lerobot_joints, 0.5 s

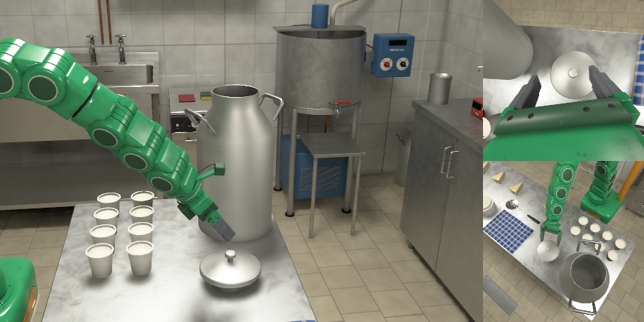R joints 6 4 7 30 21 6 131, 658 -12 154, 55 22 -81, 32 -95 -4, 94. Camera 538 -1183 813, 13 91 -39, 99 -14 1
{"j1.pos": 6.3, "j2.pos": 3.9, "j3.pos": 6.8, "j4.pos": 30.2, "j5.pos": 20.7, "j6.pos": 5.9, "j7.pos": 131.3, "grip.pos": 100}

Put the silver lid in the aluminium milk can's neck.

{"j1.pos": 5.1, "j2.pos": 5.1, "j3.pos": 2.3, "j4.pos": 31.1, "j5.pos": 27.2, "j6.pos": 3.1, "j7.pos": 138.4, "grip.pos": 100}
